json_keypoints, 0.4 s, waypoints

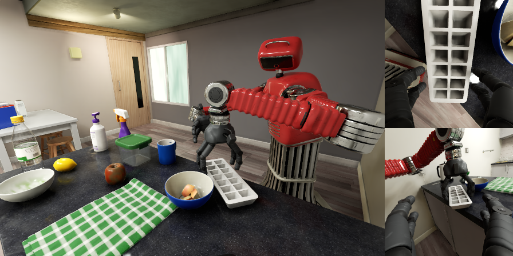R 484 332 96, -34 94 -10, 94 32 -14, 126, tips 18 -74 147, 18 74 147, -18 74 147, -18 -74 147. L 461 503 38, 0 0 -100, 94 34 0, 93, tips 18 54 147, 18 -55 147, -18 -55 147, -18 55 147. Camera 487 1031 335, 10 -95 -30, -99 -10 -3
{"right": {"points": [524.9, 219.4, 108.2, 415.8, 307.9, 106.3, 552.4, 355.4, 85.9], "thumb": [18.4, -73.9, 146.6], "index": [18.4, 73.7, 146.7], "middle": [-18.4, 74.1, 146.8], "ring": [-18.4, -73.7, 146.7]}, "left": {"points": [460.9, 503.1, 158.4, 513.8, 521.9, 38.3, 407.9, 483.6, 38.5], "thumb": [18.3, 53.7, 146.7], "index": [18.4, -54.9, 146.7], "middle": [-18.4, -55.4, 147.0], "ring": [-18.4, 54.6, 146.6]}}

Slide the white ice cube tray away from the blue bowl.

{"right": {"points": [525.4, 218.7, 108.5, 416.3, 307.2, 106.6, 552.9, 354.6, 86.1], "thumb": [18.4, -73.8, 146.7], "index": [18.4, 73.6, 146.7], "middle": [-18.4, 74.0, 146.9], "ring": [-18.4, -73.6, 146.7]}, "left": {"points": [460.7, 502.7, 149.4, 509.5, 520.1, 29.4, 412.2, 484.8, 29.3], "thumb": [18.3, 52.9, 146.7], "index": [18.4, -43.6, 146.5], "middle": [-18.4, -44.8, 146.9], "ring": [-18.4, 44.4, 146.5]}}
